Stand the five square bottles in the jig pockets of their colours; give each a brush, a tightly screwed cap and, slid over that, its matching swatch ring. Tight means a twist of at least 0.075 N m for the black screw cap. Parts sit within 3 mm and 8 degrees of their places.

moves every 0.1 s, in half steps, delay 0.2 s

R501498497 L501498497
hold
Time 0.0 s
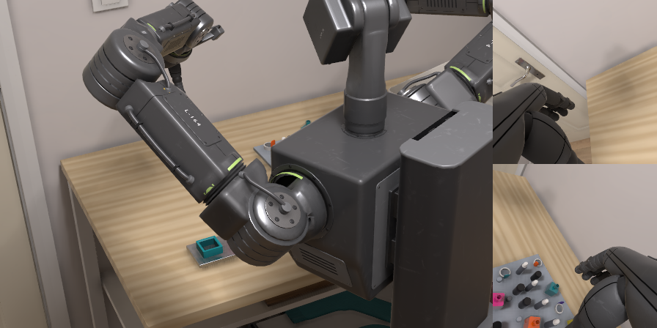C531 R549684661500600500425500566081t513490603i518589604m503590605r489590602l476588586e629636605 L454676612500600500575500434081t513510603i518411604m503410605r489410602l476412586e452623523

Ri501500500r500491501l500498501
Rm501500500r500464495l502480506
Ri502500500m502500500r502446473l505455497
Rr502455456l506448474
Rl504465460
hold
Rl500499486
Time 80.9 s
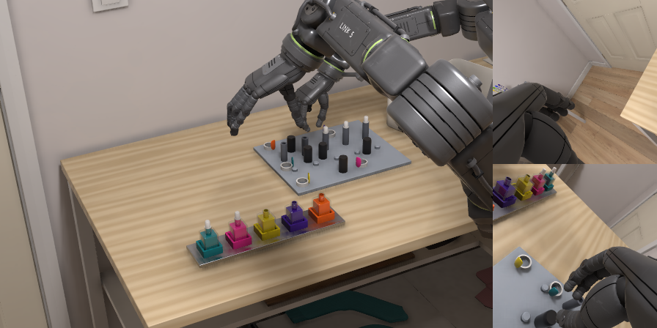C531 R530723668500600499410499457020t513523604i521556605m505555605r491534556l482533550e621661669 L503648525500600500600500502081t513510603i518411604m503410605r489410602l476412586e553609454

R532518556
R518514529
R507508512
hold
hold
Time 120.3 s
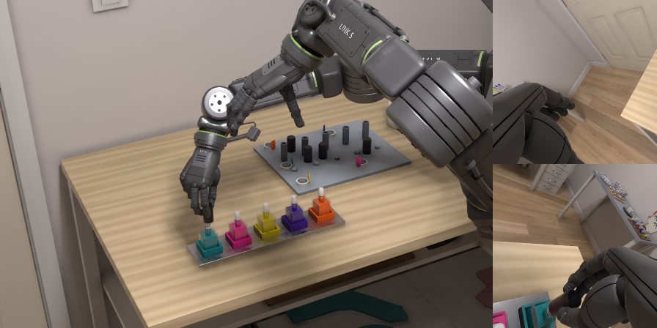C531 R473722581500600500459500409014t513526604i520553605m505552605r491535547l482534543e553669615 L503648525500600500600500502081t513510603i518411604m503410605r489410602l476412586e553609454

hold
R500502500
R497504499
R499510498
R500514500
R503520501
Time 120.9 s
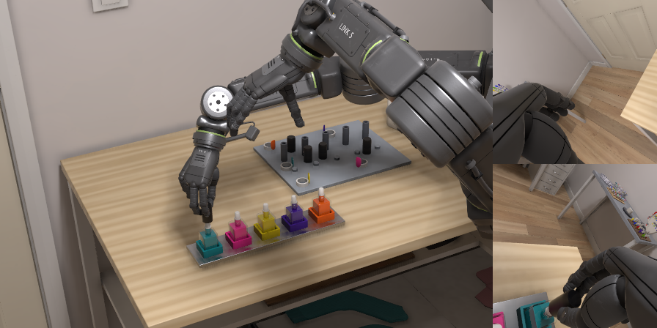C531 R472722581500600499459499409014t513526604i520553605m505552605r491535547l482534543e552669614 L503648525500600500600500502081t513510603i518411604m503410605r489410602l476412586e553609454

R504526502
R504524502
R504518502
R504512500
R504508500t502511497m499493497r500501500l500501500
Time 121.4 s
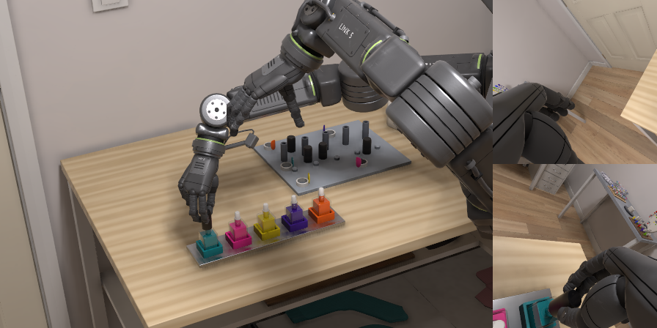C531 R472727581500600499459499409014t513526604i520553605m505552605r491535547l482534543e552672611 L503648525500600500600500502081t513510603i518411604m503410605r489410602l476412586e553609454

R504504500
hold
hold
R503504501502532499500t501513497i499493498
R503504501502564499500t501514496
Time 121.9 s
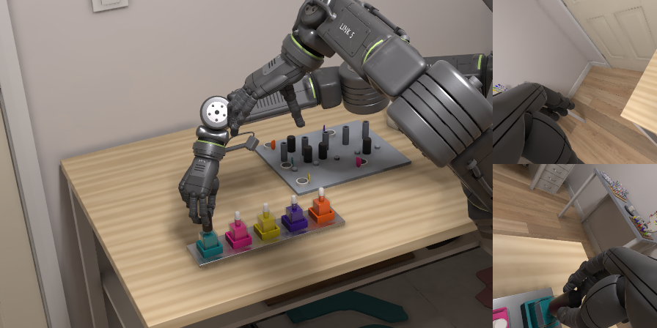C531 R472728581500600500459499409013t513526604i520552605m504551605r491536547l482535543e552673610 L503648525500600500600500502081t513510603i518411604m503410605r489410602l476412586e553609454

R504504502500590500500t501515496
R507504500499604503500t501515495
R506504499497612502500e504386502
R506506499497616502500
R505504501497614502500e489386416
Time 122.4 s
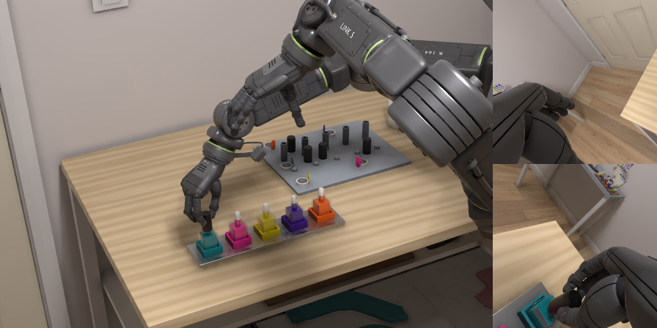C531 R472728581500600502421501438013t513526605i520552605m504551605r491536547l482535543e555666622 L503648525500600500600500502081t513510603i518411604m503410605r489410602l476412586e553609454

R505504504498614501500e489430416
R502504503501622502500e487484433
R501504502501634502500e482530443
R499502503502644503500e476574445
R501502502502644503500t502512497i499495498m500494498e477600435
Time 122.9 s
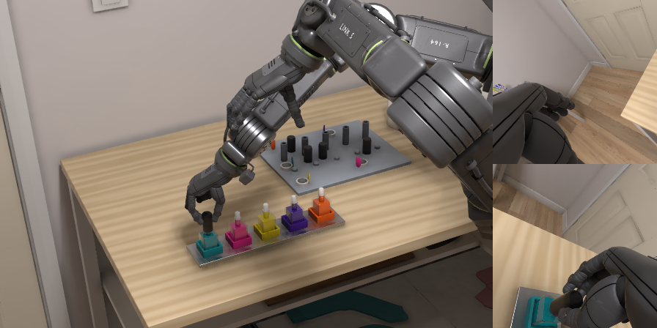C531 R472728581502600500401502514013t512526604i520551605m504551605r491536547l482535543e553646610 L503648525500600500600500502081t513510603i518411604m503410605r489410602l476412586e553609454

R504502502501610502500t501505499i500498499m500498499
R507504503501562502500t500499500i500501500m500501500e491562470
R507504503500492500500t500499500e501540532
R507504503500436500500t500498500i500502500m500502500e514532588
R505502504500398500500t501498500i500503500m500502500
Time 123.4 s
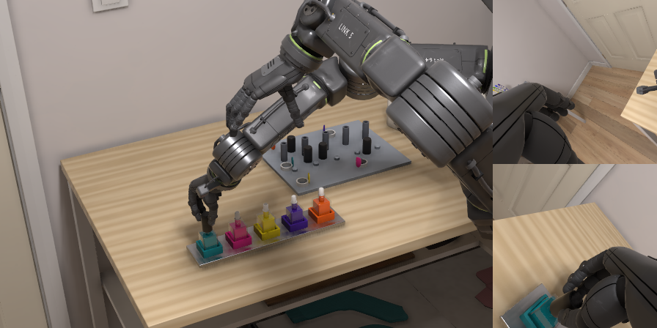C531 R472728581500600500437500577016t511524605i520552605m504553605r491536547l482535543e550660600 L503648525500600500600500502081t513510603i518411604m503410605r489410602l476412586e553609454

R502500503499380503500t500497500i500504500m500504500
R503498501499374503500
R503498501499372503500
R504498502498372501500t501499500i500501500r500500501l500498502
R502498503498372501500m501501500r500498505l500499502
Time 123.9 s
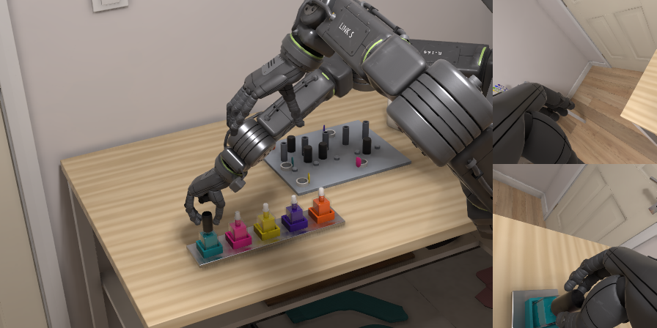C531 R472729581501600500402501518023t512521605i520556605m504557605r491536547l482535543e554664618 L503648525500600500600500502081t513510603i518411604m503410605r489410602l476412586e553609454

R500498504498374504500i500501500r500499504l501498505
R499500503496378505500l500499503
R501500502495408503500r500499503l500500501
R502500499495444503500t500503500i500499500m500498500r500499504l500500503
R503500498t500506500i500496500m500495500
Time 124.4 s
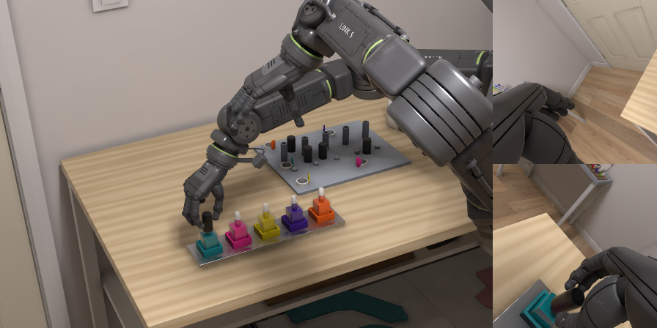C531 R472730582501600501422502437025t512521605i520558605m505558605r491535552l482533547e557672625 L503648525500600500600500502081t513510603i518411604m503410605r489410602l476412586e553609454

R503500501
Rt500505500i500496500m500495500
R503500501t500501500i500496500m500495500
Rt500501499i499501500m500499500
Rt501508498i499499500m500498499r500500499
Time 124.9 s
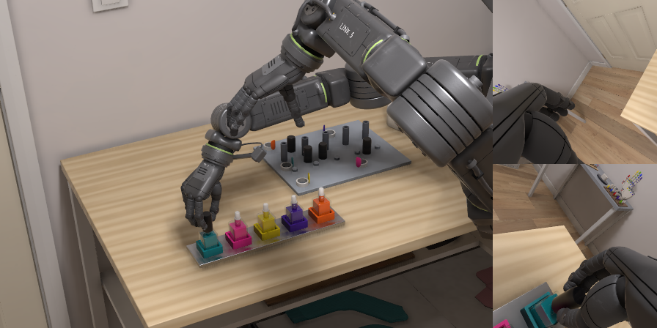C531 R472730581500600499434500425016t512525605i521554605m505553605r492534555l482533550e556677622 L503648525500600500600500502081t513510603i518411604m503410605r489410602l476412586e553609454

Rt501514496i499497499m500497498r500500498l501500498
Rt502517495i499494498m500494497
Rt501515495i499493498r500500497
R503498501502520499500i499492498m499492497l501500498
R503500501502556499500r500500498e508462525
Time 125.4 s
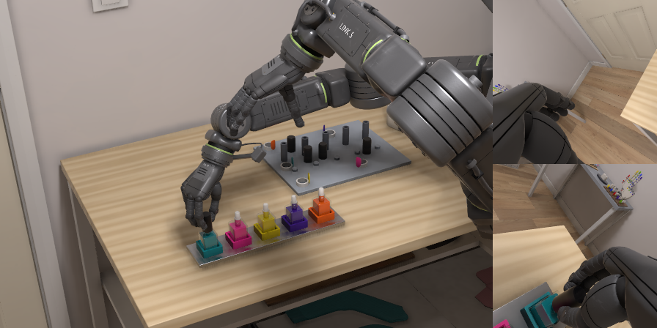C531 R472730581500600499434500425014t513527604i520554605m505553605r492534554l482533548e556677622 L503648525500600500600500502081t513510603i518411604m503410605r489410602l476412586e553609454

R503500501503592501500r500500498l500500498
R505500501501614502500m500493497r500500498l500500498e503440517
R507500500497622502500
R504500500497630502500r500500498l500500498
R500500500498638504500
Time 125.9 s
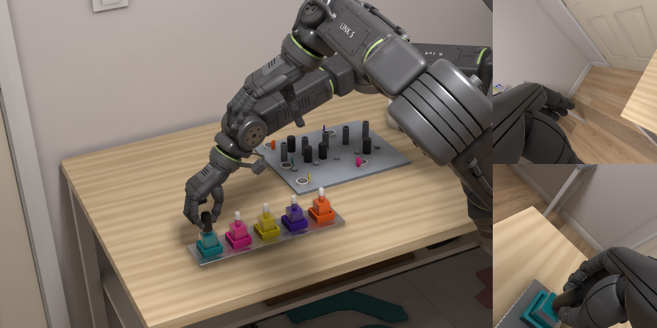C531 R472730582501600502407502464013t512527604i520553605m505552605r492533551l482533545e557669626 L503648525500600500600500502081t513510603i518411604m503410605r489410602l476412586e553609454

R500500500500646504500
R500498500502650503500r500501499l500501499
R502500499501644502500
R507506500502636499500e476514341
R507504500502616499500t502510498i499496499m500496499e488500327
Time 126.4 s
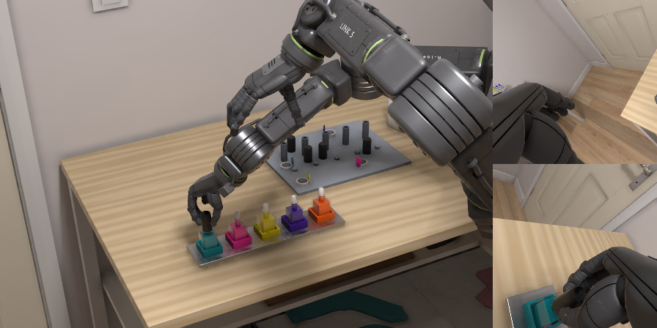C531 R472730582500600500417500556013t512527604i520553605m505552605r492534549l482534544e552667615 L503648525500600500600500502081t513510603i518411604m503410605r489410602l476412586e553609454

R506496499503580501500t501502500i500499500m500499500
R502492499501532502500t500499500i500501500m500501500
R501496502498472501500i500502500m500502500e497482537
R505498504498426501500t500499500i500503500m500502500e502474607 Le500500500
R505498501497390499500t500498500i500503500m500503500e512490647 Le500500500
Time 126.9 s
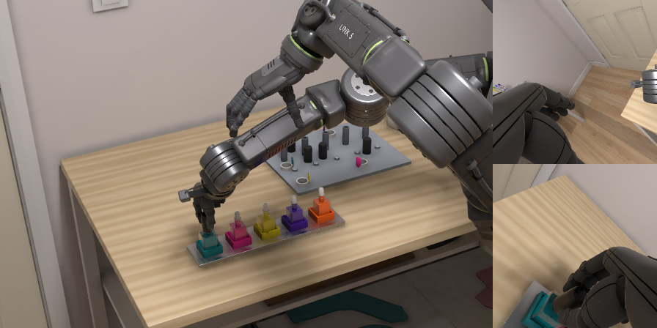C531 R472731581500600501463499593016t511524605i520553605m505553605r492534548l482534543e549668589 L503648524500600500600500502081t513510603i518411604m503410605r489410602l476412586e553609454

R505498497498370501500t500497500i500503500m500503500e525512653
R502496496498358501500
R502496499498352501500m500502500r500499501l500499501
R503496501498354501500t501499500r500499504l500499503
R504498502497360502500m500501500r500499503
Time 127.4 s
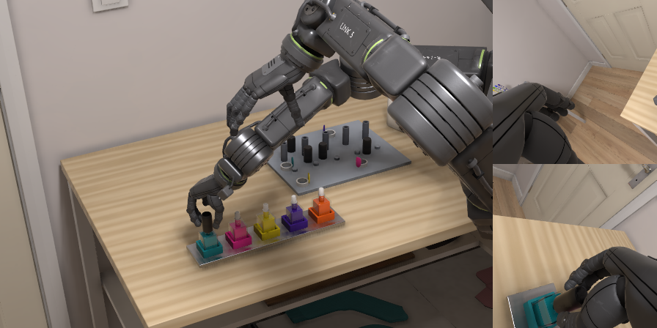C531 R472731581501600501408501540023t511522605i520557605m505557605r492534548l482534543e552666613 L503648525500600500600500502081t513510603i518411604m503410605r489410602l476412586e554609454

R501498502497366502500
R498498504497372502500r500500502l501500503
R497498502496380505500l501500503
R500500500495412503500l500500503
Rt501503500i500497500m500498500r500501503
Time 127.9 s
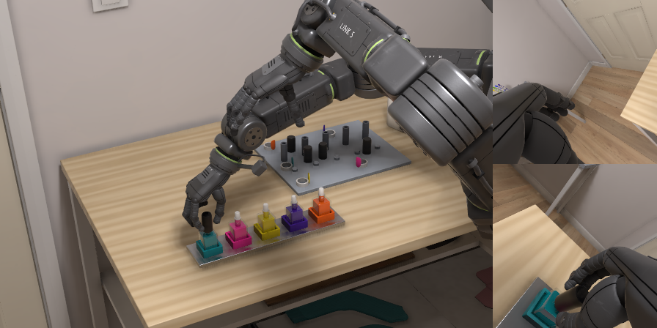C531 R472731582502600502414503449024t512521605i520558605m505558605r492533552l482533547e557672626 L503648525500600500600500502081t513510603i518411604m503410605r489410602l476412586e554609454

Rt501505500i500495500m500496500
R503500501499494503500m500496500
Rt500505500i500495500m500496500
R503500501t500499500i499500500m500496500
R503500501500500500500t500499500m500496500
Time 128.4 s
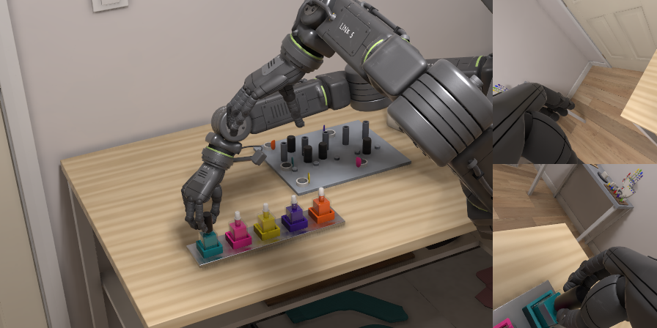C531 R472731582500600500433500425017t513524605i520554605m505554605r492534555l482533550e556678622 L503648525500600500600500502081t513510603i518411604m503410605r489410602l476412586e554609454

Rt500504499i499497499m500499500
Rt501511497i499494499m500498499r500500499l501500499
Rt501512497r500500497l501500498
R503498501500520500500t501513496i499494498m500497498e505486511
R503498501502558499500t501512497i499493498l500500498
R505500501500592500500m500496498r500500498l500500498
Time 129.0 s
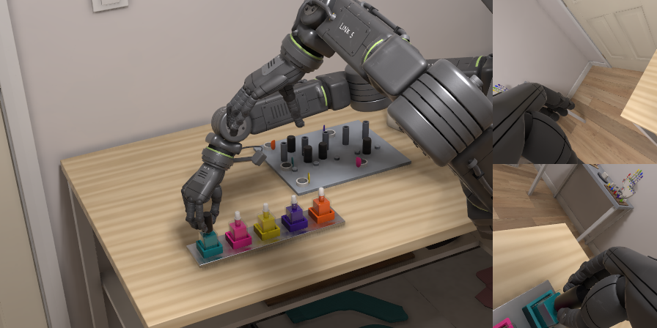C531 R472732582500600500433500425015t512525604i520553606m505552605r492534554l482533548e556678622 L503648525500600500600500502081t513510603i518411604m503410605r489410602l476412586e554609454

R507500500500614500500r500500498e505462520
R507500500497624502500t503513496i499491497m500495498r500500498l500500498e497484499
R502500499498634504500t503515495r500500498
R500500500500642504500t504514495i498490497m500494498r500500498l500501498
R500500500500648504500r500500498
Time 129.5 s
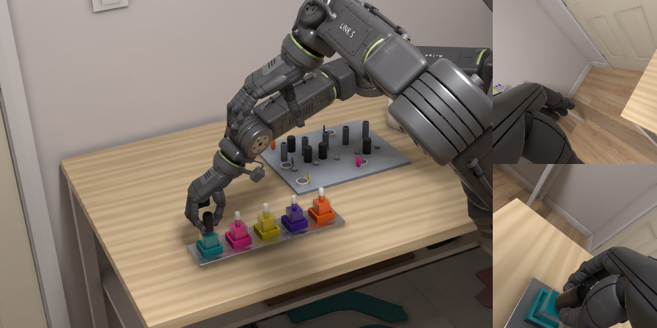C531 R473732582502600501402502482013t511527604i520553606m505552605r492534551l482533546e557671626 L503648525500600500600500502081t513510603i518411604m503410605r489410602l476412586e553609454

R502498499502650503500r500501498l500501498e465512381
R503502501501644502500e465500357
R507506500503634498500e472484327
R507500500502614499500t503510498i499495499m500498499e486478323
R502494499501576502500t501502500i500499500m500501500
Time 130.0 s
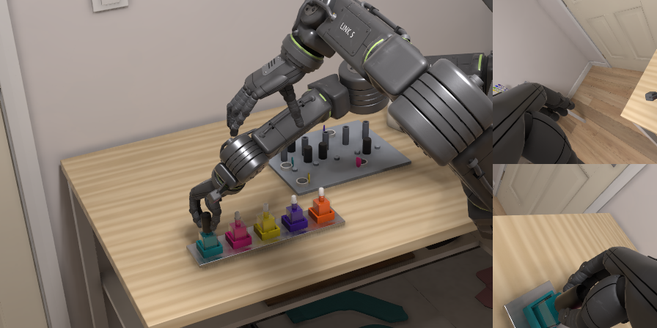C531 R472732582500600500431500572013t511525604i520552605m505551604r492535548l482534543e551672609 L503648525500600500600500502081t513510603i518411604m503410605r489410602l476412586e553609454

R500490500499526503500t500499500i500501500r500499501l500500501
R501494502498468501500t500499500i500502500m500502501e498480546
R505498504500422500500t500498499i500502499m500503500e503474613
R507498500500386500500t500498500i500503500m500504500e514496651 Le497502499
R505494497498366501500t500497500i500504500m500504500e527514657
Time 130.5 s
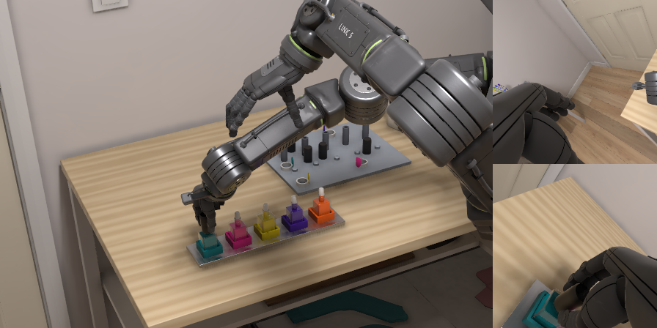C531 R472732582501600500455500589017t511524604i520554606m505552605r492534549l482534544e549668591 L503648525500600500600500502081t513510603i518411604m503410605r489410602l476412586e553609454

R502494496498356501500i500503500
R502494499497352502500t501499500i500502500m500502500r500500501l500500501
R503496501498356501500r500500503l501498502
R501498502497362502500m500502500l500499502
R501498502497368502500m500501501r500499503
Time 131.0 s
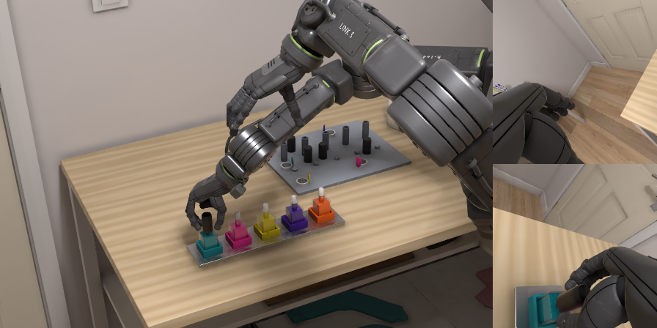C531 R472732581501600501402501517024t511521604i520558605m505557604r492534550l482534544e554668619 L503648525500600500600500502081t513510603i518411604m503410605r489410602l476412586e553609454

R498498504497372502500t501499500r499500502l500500501
R497498502498382504500l500500501
R500498500495416503500r500500502l500500502
Rt500503500i500496500m500496500r500500502l500500503
R504500500497482502500t500504500i500495500m500495500
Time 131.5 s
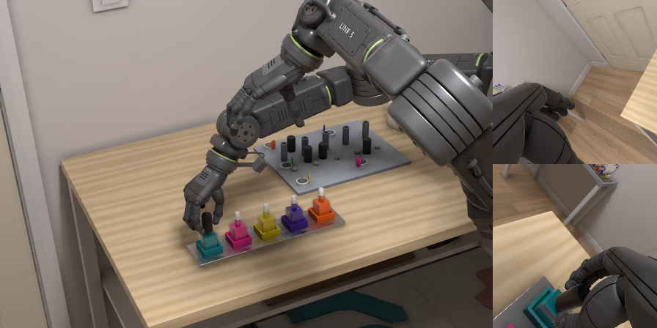C531 R472732582501600502424502435025t512520604i520558605m505558605r492533553l482533547e557676624 L503648525500600500600500502081t513510603i518411604m503410605r489410602l476412586e553609454

Rt500504500i500494500m500495500r500501501
R503502501t500504500i500494500m500495500
Ri500494500m500494500
R503500501t500499500i500498499m500499499
Rt501506498i499497498m500498498
